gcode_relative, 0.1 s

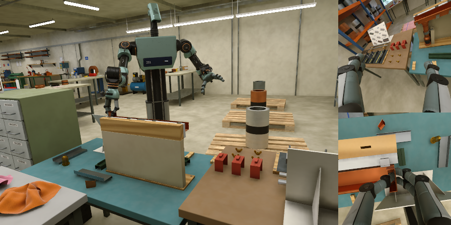R 632 -364 325, 6 -17 -98, -69 -72 8, 0, tips 0 -6 145, 12 6 146, -12 7 146. L 536 287 426, 91 -14 -39, -34 -79 -52, 126, tips 0 75 145, 12 -74 147, -12 -74 147. Base. Camera 1943 -263 614, -96 17 -23, 19 98 -6

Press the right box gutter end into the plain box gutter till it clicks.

T1 G91 G1 X0.2 Y0.1 Z-1.5
